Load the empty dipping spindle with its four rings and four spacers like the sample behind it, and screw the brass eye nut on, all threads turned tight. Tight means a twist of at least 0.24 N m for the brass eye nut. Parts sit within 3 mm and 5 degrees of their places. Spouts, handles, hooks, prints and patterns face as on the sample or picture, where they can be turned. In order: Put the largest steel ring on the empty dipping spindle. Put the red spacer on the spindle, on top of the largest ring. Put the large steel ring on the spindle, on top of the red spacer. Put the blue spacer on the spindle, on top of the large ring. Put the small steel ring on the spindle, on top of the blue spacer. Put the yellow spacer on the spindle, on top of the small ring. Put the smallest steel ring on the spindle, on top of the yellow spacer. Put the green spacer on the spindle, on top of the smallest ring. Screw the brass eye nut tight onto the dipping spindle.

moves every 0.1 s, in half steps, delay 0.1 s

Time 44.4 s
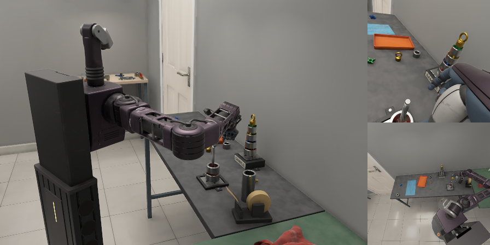C520 R537618536469593521556500583040t512503605i513575606m506536562r492534555l482533550e505583450

hold
hold
hold
B501502499
B504508496
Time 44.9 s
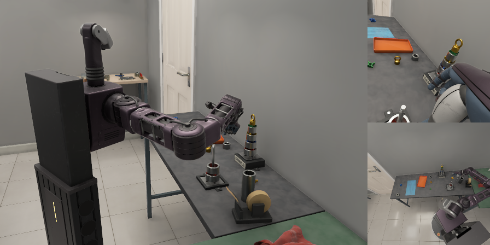C520 R538614536469593521555500583040t512503605i513575606m506536562r492534555l482533550e505583450

R498498504 B509517491
B514525487
B518533483
B521540479
B524546476
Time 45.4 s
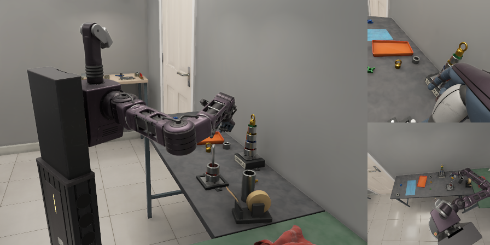C520 R533614544470593522559500581040t512503605i513575606m506536562r492534555l482533550e499583458

B528551473
B531555471
B531557469
B532559469
B532559469
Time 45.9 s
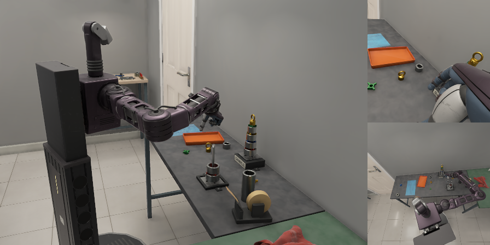C520 R525614562472593525568500574040t512503605i513575606m505536562r492534555l482533550e481583480

B533559469
B531556470
B529552472
B526548474
B522542478
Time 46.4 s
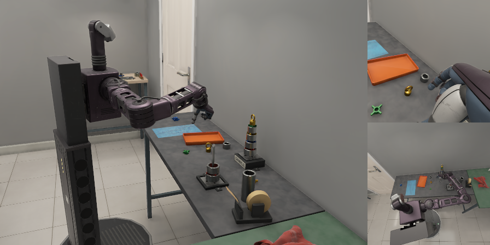C520 R518614583475593528576500565040t512503605i513575606m506536562r492534555l482533550e465583507

B519536481
B515528485
B511520490
B506511494
hold
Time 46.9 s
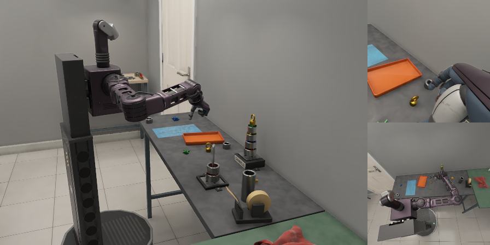C520 R515614594477593529579500561040t512503605i513575606m506536562r492534555l482533550e457583523

hold
hold
hold
hold
hold
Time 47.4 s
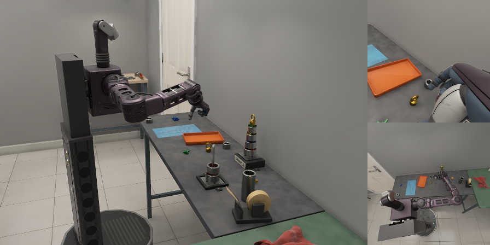C520 R515614593477593530579500561040t512503605i513575606m506536562r492534555l482533550e457583523

hold
R502502524t500501500i500497500
R504504552500502500500t500510500i500489500
R505508581500504500500i500489500
R508512599502504500500t500509500i500489500
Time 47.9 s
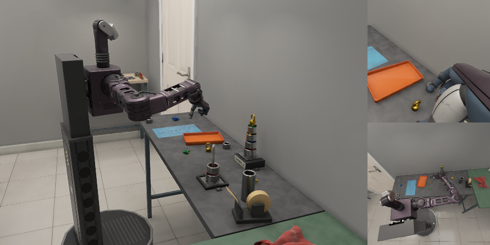C520 R516614600477593530580500560032t512508605i513568606m506536562r492534555l482533550e460583525

R509514609502504500500t500508500i500495500
R507514609500506500500t500500499i500496499
R505514609500506500500t501509498i501488497m500500498r500500498l500501499
R501514608502504500500t500503499i500496499m499500500r500501500l501500500
R497516606502504500500t501511498i501491498m500500499r500500499l501500499e564496572
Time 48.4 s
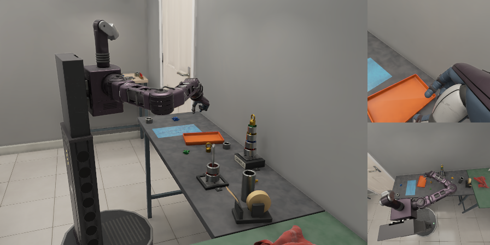C520 R518618629478592531582500557015t513518604i513555604m505536561r492534554l482533549e480581538

R495518606502506500500t499499501i499506502m500500501r500500501l500500501e562496575
R491518606502506500500
R487520607502506500500l500500501
R483520607t500498500i500502500
R479522605500504500500
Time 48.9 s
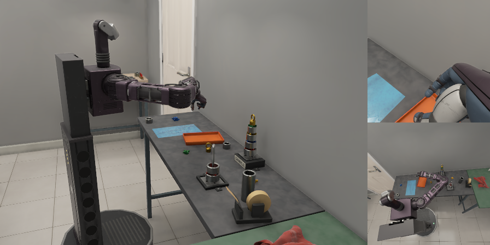C520 R516624658479592534585500553016t512519605i512560606m505536562r492534555l482533550e497582560

R475524602500506500500e532510601
R471524602502506500500
R467524602502504500500
R464526599502504500500
R462526597502506498500
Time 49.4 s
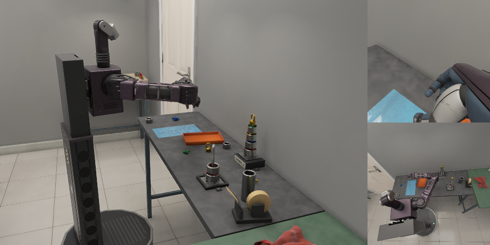C520 R509630685479591535587501550017t512518604i513560605m505536562r492534555l482533550e504586588

R458528597e494520600
R454528596502504500500e485518601
R452528594502504500500
R450530592500504500500
R452532588500504500500
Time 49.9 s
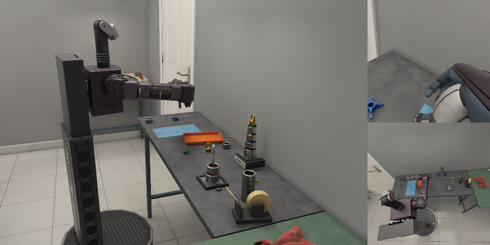C520 R498638711480591536589501546017t512518604i513560605m505536562r492534555l482533550e501592615

R455536583502506498500e459524585
R460542571502506498500
R472546548502504500500
R486546523502504500500
R495530508
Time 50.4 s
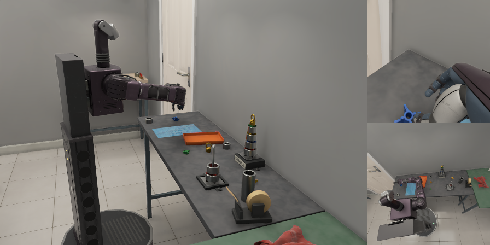C520 R488649729482591538591500543017t512518604i513560605m505536562r492534555l482533550e491600636

hold
hold
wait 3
R498498496
hold
hold
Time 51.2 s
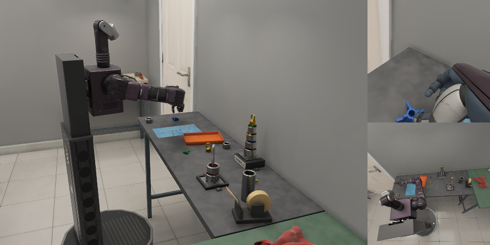C520 R488652729482591538591500542017t512518604i513560605m505536562r492534555l482533550e489602636

hold
R493514507
R491530513
R489542517
R489544515t500505500i500495500e475538512
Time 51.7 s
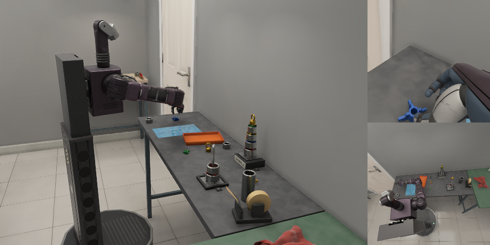C520 R488655730482591538591500542017t512518604i513560605m505536562r492534555l482533550e488604638

R493534507e479536508
R498522502t500505500i500495500e490520501
R500512500t500504500i500495500
R498508500t500503500i500495500
Rt500503500i500494500
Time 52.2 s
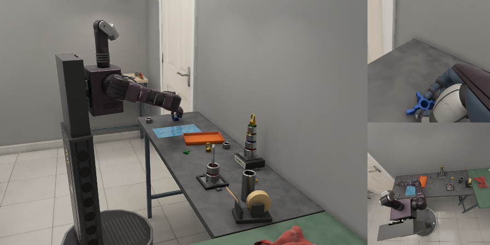C520 R486663732482591538591500542009t512524604i513554606m505536562r492534555l482533550e484611639

Ri500496499
Rt500507498i501492497m500500499r500500499l500500499
Rt501512496i502488495m500500497r500500497l501500498
R498496500t501514495
R498474498t501515496i502487496m500500497l501500498
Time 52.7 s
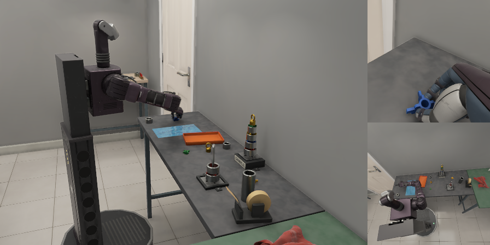C520 R486663732482591538591500542006t513525604i513550605m505536561r492534554l482533549e484611639

R503450492m500500497r500500498l500500498
R513436469500502500500t502514496r500500498l500500498
R525436442500504500500i503485494m500500497r500500498l500500498e549464446
R537448419500506500500r500500498l500500498e555466424
R542462405500508500500m500500498r500500498
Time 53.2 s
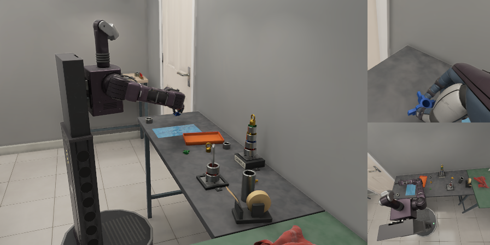C520 R489651726483591539592500540005t513526604i513551605m505537557r492534551l482533546e491605633

R542470401500508500500t502514495m500500498r500500498l500501498
R542470403500506500500
R542470403498506502500e530474402
R542472401498508502500i501487495m500501499r500501499l500501499e522474404
R542472401500508500500e514474401
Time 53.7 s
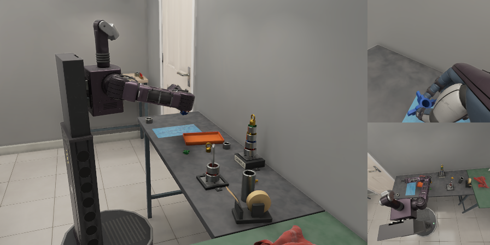C520 R501642701486590540594500534005t513526604i514550605m506537554r492534549l482534544e501600609

R542470403500508500500
R540470401498508500500
R538472401498508500500r499501499
R534474401500506500500e484474398
R532474400500506500500e477472398
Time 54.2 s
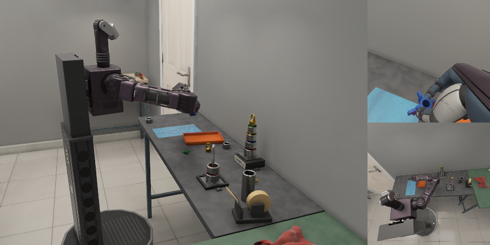C520 R513635674489591541596500527005t513526604i513550605m506538553r492535547l482535543e503594582

R531474398500508500500e468476399
R529474398498508500500e462476404
R525476398498508500500e454480406
R523476396500508500500e445480409
R521480395500506500500e439480413
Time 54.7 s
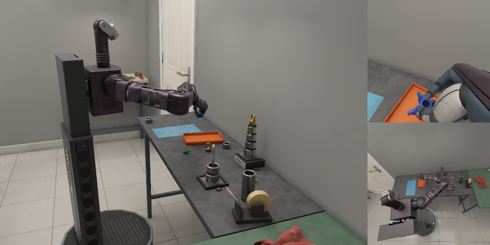C520 R522628646492591542598500520005t513526604i513550605m506538553r491535547l482535543e494587556

R519480395500506500500
R515480395500508502500
R513480393498508500500
R511482395498508500500
R509484392500508500500
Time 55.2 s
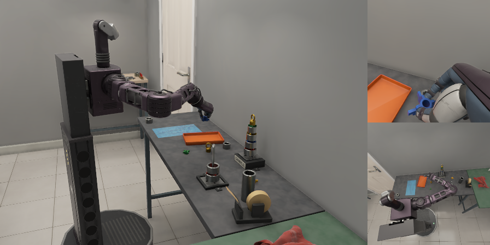C520 R527623617494591542599500514005t513526604i513550605m506538553r491535547l482535543e476583535

R505486394500506500500
R503486392500506500500t502512496i502489496r500501500
R503486392498508500500t501507498i501493498e430494468
R501486392498508500500t501506499i501495499e434500474
R501488394500506500500t501507498i501493498m500500501r500500501l500500501
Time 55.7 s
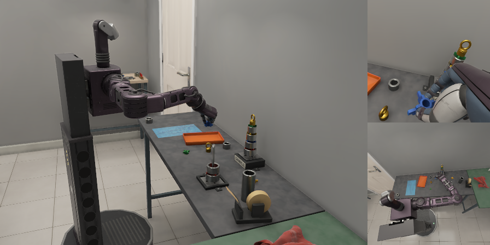C520 R529619588497591542600500507005t513526604i513551605m506538553r491536547l482535543e456580523

R501488394500506500500
R503486394498508500500
R503486394498508500500t501506499i501493498
R503490396500508500500t501507498i501492497e472512494
R502496402500508500500t501509498i501491497
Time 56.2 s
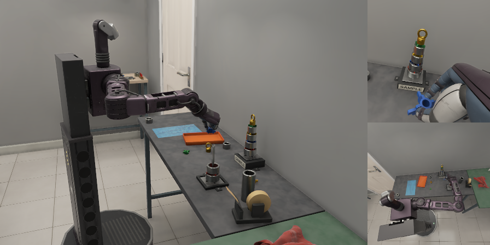C520 R530615558500591543600500500006t513526604i513551605m506538554r491536548l481535544e442580519

R504508424498508502500t501511497i501490497m500500499r500500499l501500499
R507518446498508502500t502513496i502488496
R506514474t501514495i502487495l500500499
Rt501511496i502489496
Rt501511497
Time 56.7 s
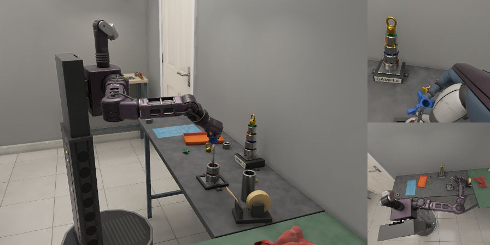C520 R531618539502590543600500494005t513527604i513551605m506538553r491536547l482535543e440582518

hold
hold
hold
R502500504
R501500506
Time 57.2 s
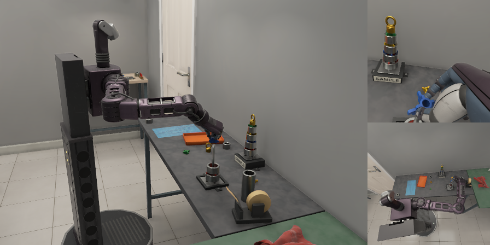C520 R531618540502591542600500494005t513526604i513551605m506538553r491536547l481535543e440582518

hold
R500498504
hold
hold
R500508504500502500500
R500518504500504500500
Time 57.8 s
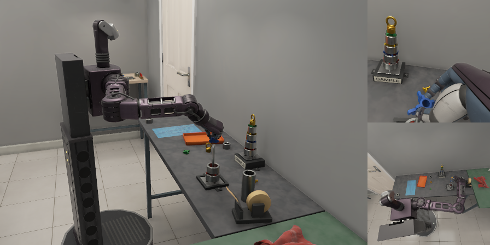C520 R531618540502591542600500493005t513526604i513551605m506538553r491536547l481535543e440582518

R502524504
R500528504500502500500
R500544502
R500564502
R502576502
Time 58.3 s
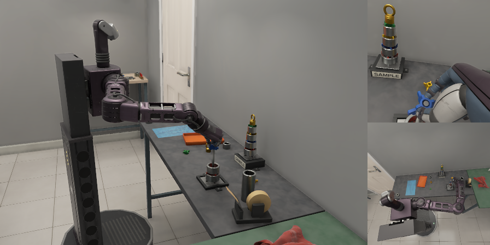C520 R531627540503590543600500491005t513526604i513551605m506538553r491536547l481535543e440582518

R500576502t502512496i502488496
R500560502
R500540502
R500526504t501512496
R500516504t501509497i501490497
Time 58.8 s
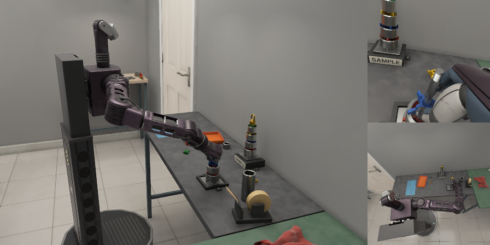C520 R531643540503590543600500491005t513527604i514551605m506538553r491536547l481535543e443585519

R500510502t500503499i500497499
R500506502t500499500i500501500
Rt500497500i500503500
Rt500495500i500505500
Rt500494500i500506500m500499504r500500501l501499503
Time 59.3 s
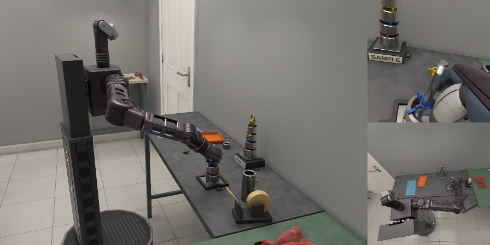C520 R531645540503590543600500491009t513524604i513553605m506538553r491536547l481535543e443585519

Rt500497500m500499506r500498505l500499503
R500496502m500499506r500499504l501499505
R498478498m500500505
R497456492i499500500r500500502l500500502
R497430486m500500502l500500501e482498496
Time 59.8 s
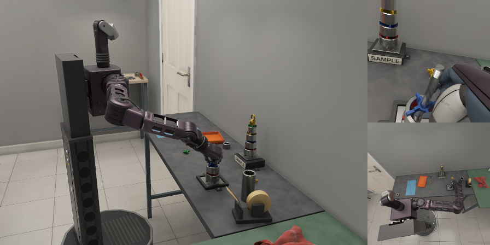C520 R531642540503591542600500491015t513520604i513559605m506536560r491534552l482533548e443585519

R498412482r500500502l500500501
R498404480
R498406480r500500502l500500501
R499422484
R499442488l501500501
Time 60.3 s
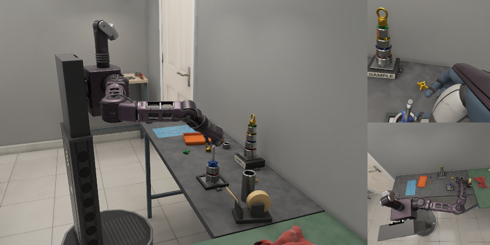C520 R531619534504591542600500491015t513520604i512559605m506536562r491534554l482533549e439582518

R500470496
R500490502
hold
hold
R500498502
R500488502e502494500
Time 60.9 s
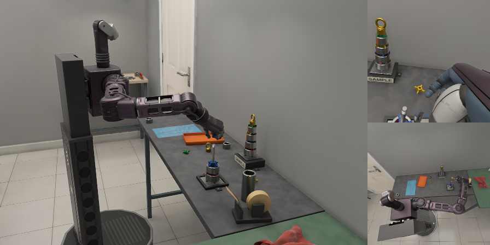C520 R531614533503590542600500491015t513520604i512559605m506536562r492534555l482533550e439581518

R502472502e502480500
R502458504e502466500
R500454504e502458500
R500456504e500456500
R500466502e500458500
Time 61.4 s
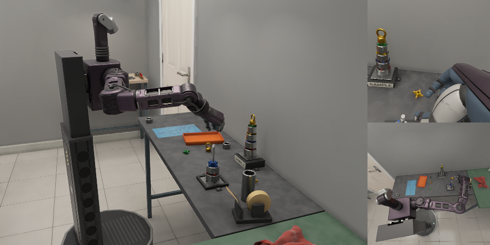C520 R531605533503590542600500491015t513520604i512559605m506536562r492534555l482533550e439575518

R500482502
hold
hold
hold
hold
R494500526498494500500t500490501i500510500
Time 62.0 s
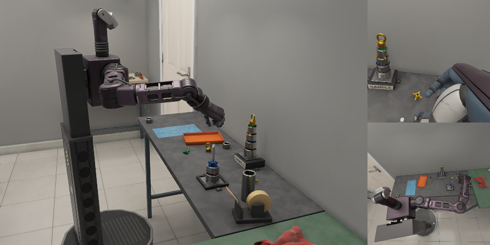C520 R531601532503590542600500491015t513520604i512559605m506536562r492534555l482533550e439569518

R489502553498488500500t500485501i500515500
R485506579500482500500t500487500
R482510597500476500500
R479512607500474500500
R477512608500474500500
